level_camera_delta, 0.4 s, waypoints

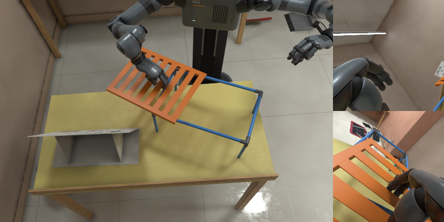R -109 1019 751, 3 100 -4, 85 -4 -53, 68, tips 16 6 124, 27 90 125, 6 90 124, -14 43 56. L 435 849 702, -63 64 -43, 53 77 36, 52, tips 16 -13 123, 27 -81 125, 6 -81 125, -13 -40 67. Base. Camera 2051, -5 86 50, 100 6 0

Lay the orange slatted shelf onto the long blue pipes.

R643510450499481499486t503533496i499483499m500482497r500500500 L500500500500500500500t500500500i500500500m500500500r500500500 B500500500
